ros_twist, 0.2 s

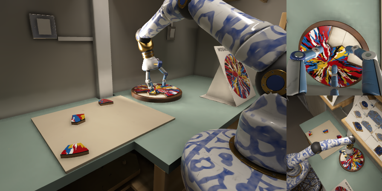R 589 -207 65, -20 -19 -96, 69 67 -27, 67, tips 0 -41 146, 36 21 146, -36 22 146. Base. Camera 29 421 294, 68 -66 -32, -69 -72 1

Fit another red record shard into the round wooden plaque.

twist: {linear: {x: 0.000, y: 0.000, z: 0.000}, angular: {x: 0.00, y: 0.00, z: 0.00}}
gripper: {position: 0.066}
thumb: {thumb_x: 0.000, thumb_y: 0.000, thumb_z: 0.000}
index: {index_x: 0.000, index_y: 0.000, index_z: 0.000}
middle: {middle_x: 0.000, middle_y: -0.005, middle_z: 0.002}
cmd_vel: {linear: {x: 0.000, y: 0.000}, angular: {z: 0.00}}
